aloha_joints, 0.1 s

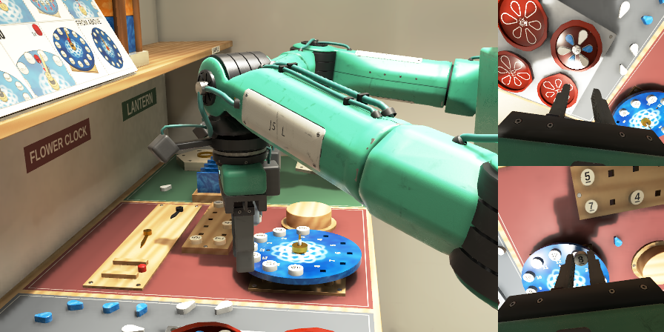R joints 98 10 -92 92 -83 89 -98, 541 61 83, 0 0 -100, 0 -100 0, 21. L joints 100 66 -86 113 99 -101 -116, 508 352 136, 0 0 -100, 27 -96 0, 36. Torso joints 483. Base. Camera 381 1021 435, 17 -95 -26, -99 -16 -3
[1.750, 1.152, -1.502, 1.976, 1.729, -1.756, -2.022, 0.33, 1.704, 0.183, -1.603, 1.611, -1.445, 1.559, -1.718, 0.19, 0.483, 0.000, 0.000, 0.000]

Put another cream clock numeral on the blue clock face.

[1.750, 1.152, -1.502, 1.976, 1.729, -1.756, -2.022, 0.33, 1.720, 0.110, -1.583, 1.638, -1.424, 1.565, -1.617, 0.00, 0.483, 0.000, 0.000, 0.000]
